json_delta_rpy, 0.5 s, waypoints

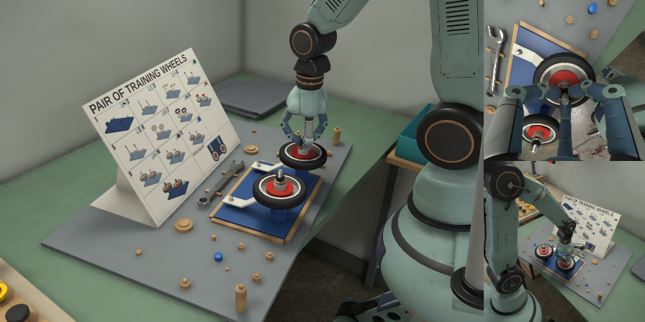R 271 -81 133, 0 0 -100, -100 9 0, 13, tips 0 -14 132, 15 6 133, -10 8 133. Base. Camera 35 789 644, 35 -77 -53, -91 -42 0

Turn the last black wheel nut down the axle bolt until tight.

{"arm": {"position": {"x": 0.7, "y": -2.0, "z": -0.2}, "rotation": {"roll": 0.1, "pitch": 0.0, "yaw": -0.5}, "grip": 0.14, "thumb": {"thumb_x": 0.0, "thumb_y": -4.7, "thumb_z": 0.0}, "index": {"index_x": 3.8, "index_y": 2.4, "index_z": 0.0}, "middle": {"middle_x": -3.7, "middle_y": 2.6, "middle_z": 0.2}}, "base": {"forward": -0.1, "left": 0.2, "turn_left": 0.0}}
